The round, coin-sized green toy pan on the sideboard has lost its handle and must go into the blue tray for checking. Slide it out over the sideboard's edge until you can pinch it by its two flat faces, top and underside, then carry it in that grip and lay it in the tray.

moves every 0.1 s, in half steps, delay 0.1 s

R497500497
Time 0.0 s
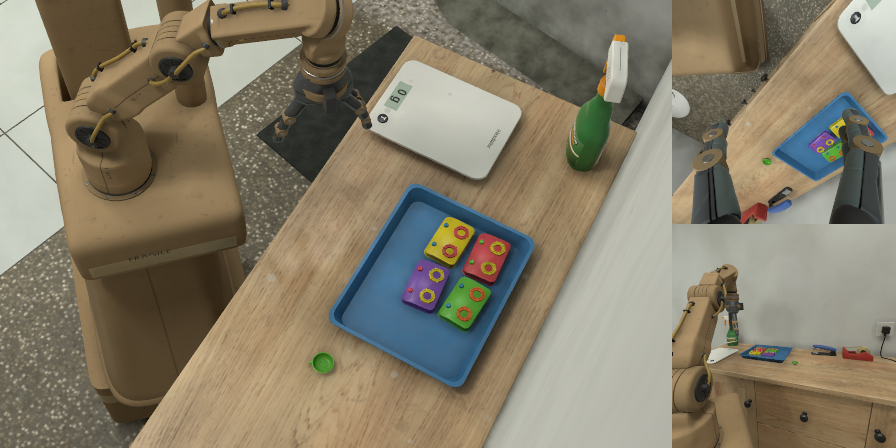C560 R506758439500600500596500527106t500437622i510562623m490562623e460728447

R497504492
R497508480500502500500
R494516461499504499500
R491524441496506499500
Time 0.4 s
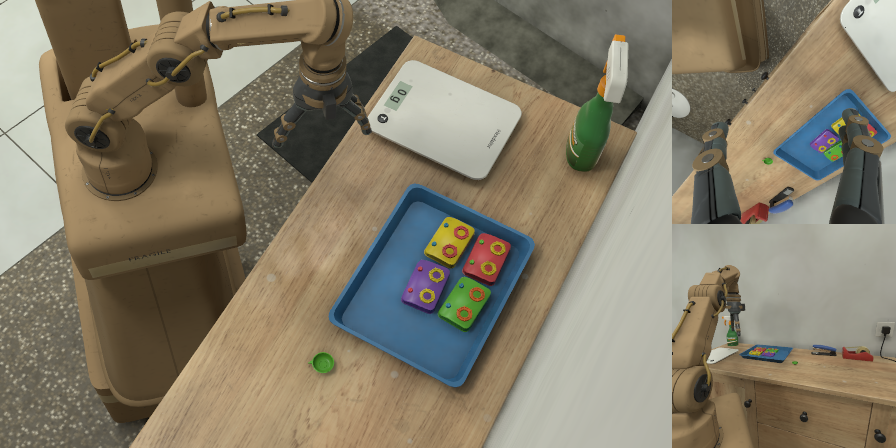C560 R506760436500600500597500526106t500437622i510562623m490562623e460728446

R489530422494510500500
R489536411494512500500
R489540405493510499500
R487540404493510499500
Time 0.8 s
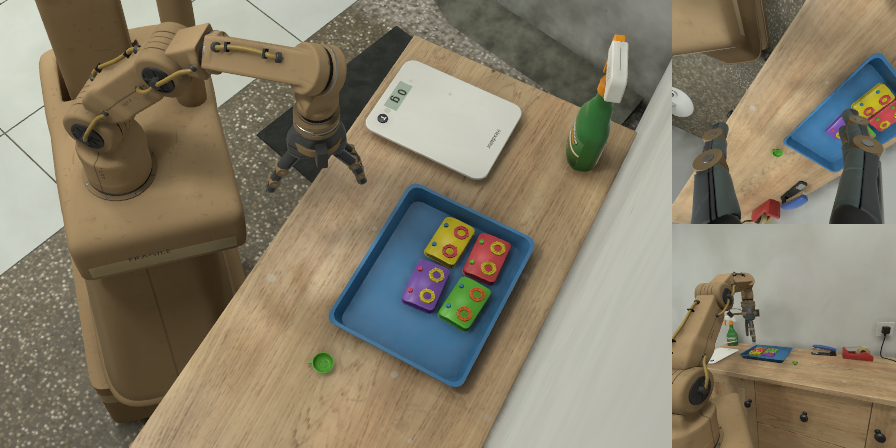C560 R504767419500600497598501519106t500437622i510562623m490562623e457727441

R487540404493512499500
R488538403493512499500
R488538403492510500500
R488540403490510499500
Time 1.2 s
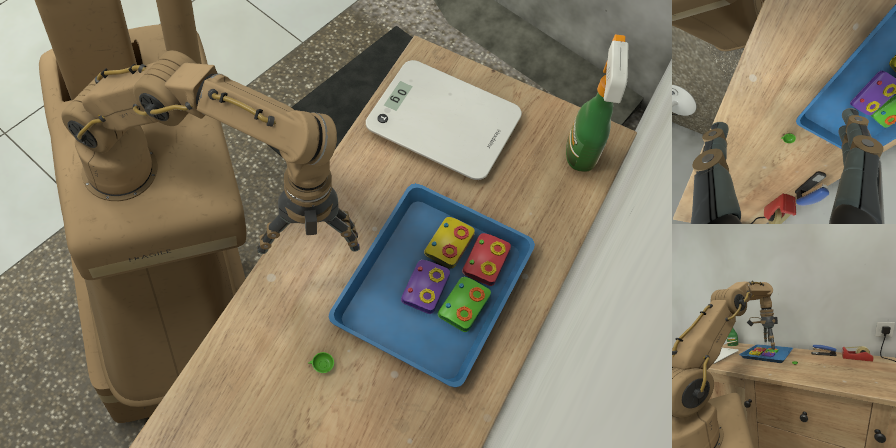C560 R502776399500600493599500511106t500437622i510562623m490562623e457730432

R489544405490512499500
R489548408493512499500
R492554420493510499500
R493558438493508499500
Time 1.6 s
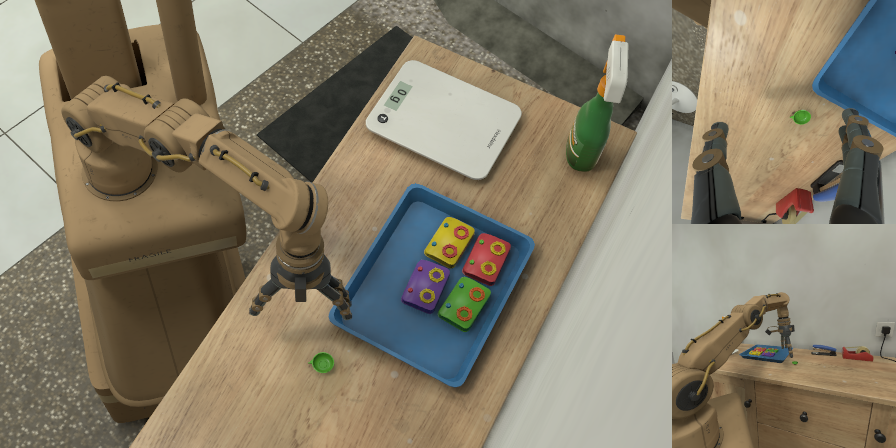C560 R500786379500599488600500502106t500437622i510562623m490562623e460741421

R496550458494506500500
R498536473494504500500
R500520486
R499506496499502499500
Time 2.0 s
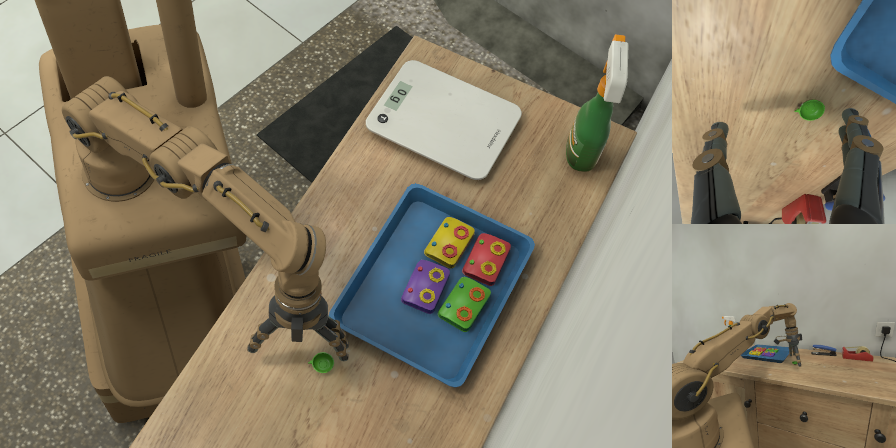C560 R499796371499599485600500498106t500437622i510562623m490562623e461748416

hold
R499500499
R499500499
hold
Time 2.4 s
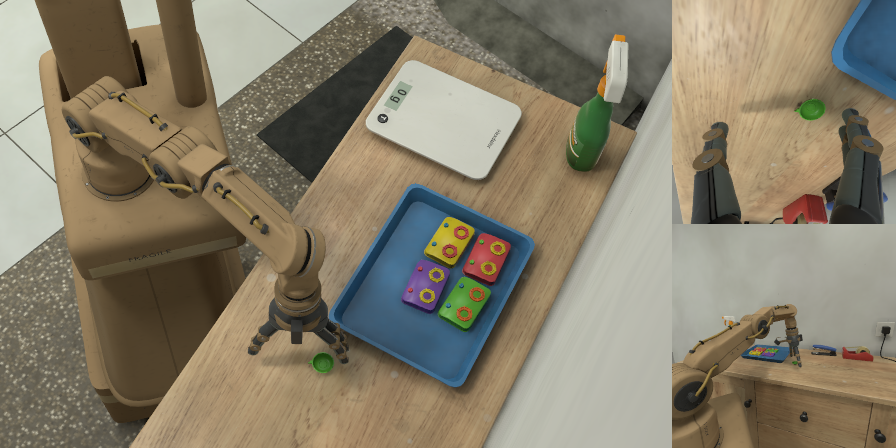C560 R499796370500599485600500497106t500437622i510562623m490562623e461748416

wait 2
R496500499
hold
R497498500
hold
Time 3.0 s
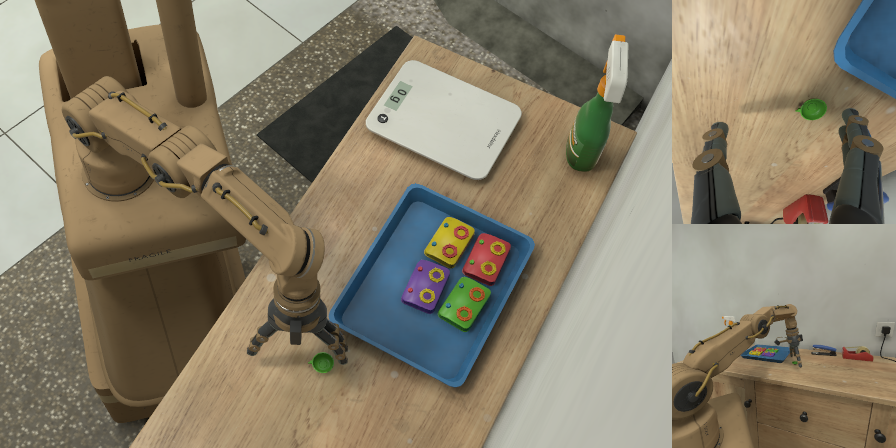C560 R499796370500599485600500497106t500437622i510562623m490562623e461748416

hold
R501518496501500501500
R503534494503502500500
R501532496
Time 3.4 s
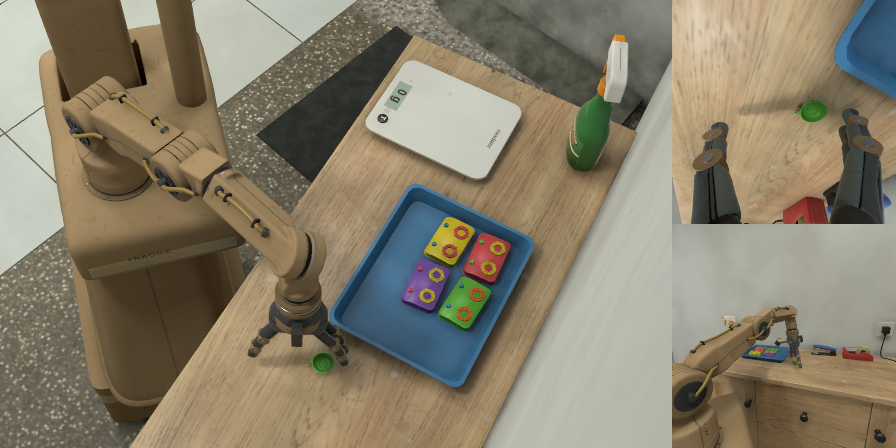C560 R499798370499599485600500497106t500437622i510562623m490562623e462750416

R499522499
R493512499
R487504499
R483500500504500499500
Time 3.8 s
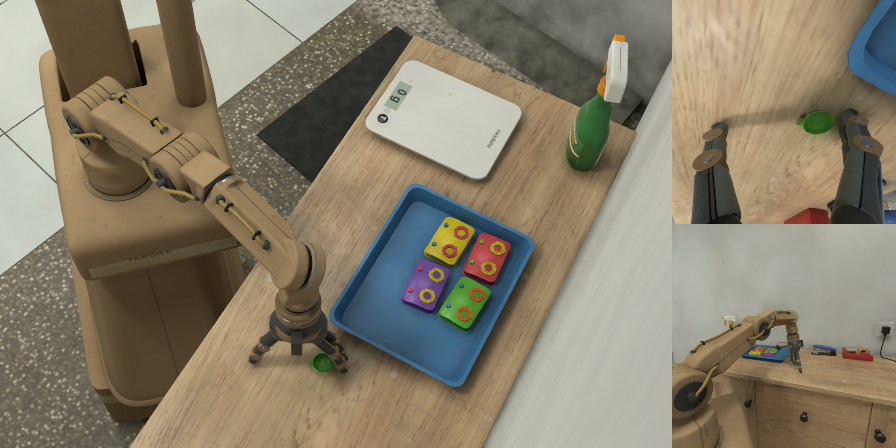C560 R499803370499599486600500497106t500437622i510562623m490562623e461750415

R482500502508500500500t500503500i500497500m500497500
R476502499513500501500t500508500i500492500m500492500
R469502498517500500500t500512500i500488500m500488500
R456502499516500498500t500511500i500489500m500489500
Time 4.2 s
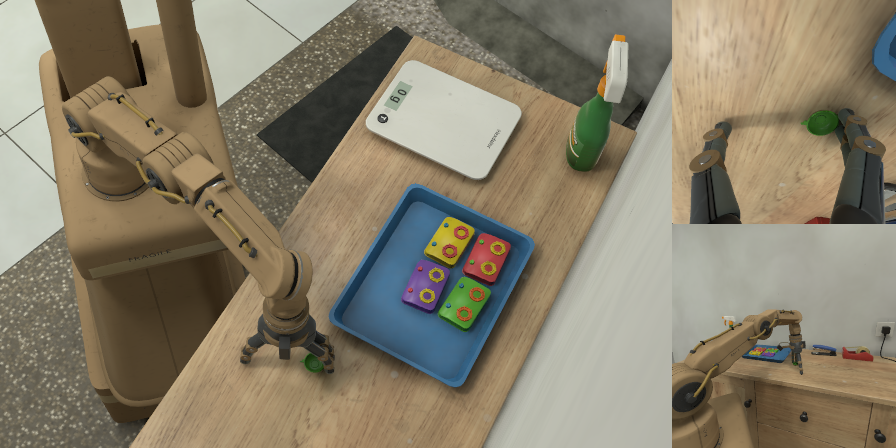C560 R494803370500600493600500497101t500442623i510557624m490557624e459749414

R445502502511500500500t500509499i500490499m500490499
R436500502t500507500i500489500m500489500
R434500503t500505500i500489500m500489500
R438498504t500505500i500489500m500489500
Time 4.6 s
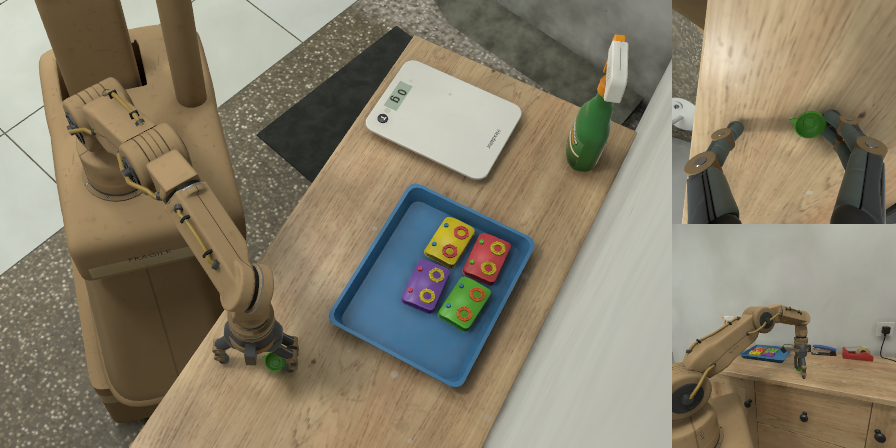C560 R482803370500600500600500497076t500453622i510544623m490544623e453742413

R446498504t500506500i500496500m500496500
R458500501t500508500i500496500m500496500
R466500501t500503500i500499500m500499500
R476500499t500505500i500492499m500492499
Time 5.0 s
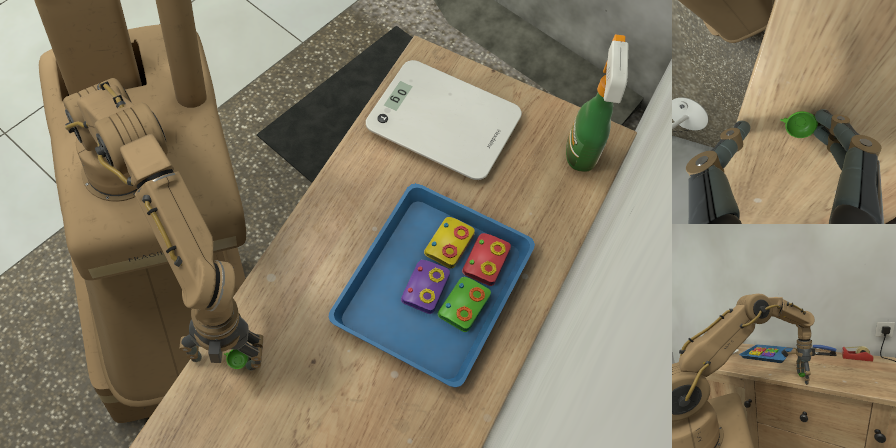C560 R472803371500600500600500497062t500460623i510536623m490536623e446734415

R486500500t500499500i500499500m500499500
R493500499t500503500
Rt500508499i500495500m500495500
Rt500519497i500486498m500486498
